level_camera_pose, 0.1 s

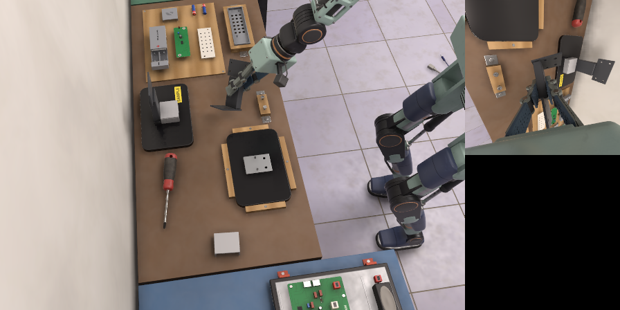R -8 917 773, -59 81 3, -75 -54 -38, 17. Base. Camera 1809, -2 85 52, 100 2 0
R498729443441581503425446462017 B500500500

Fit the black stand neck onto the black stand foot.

R499729438448585493415448503000
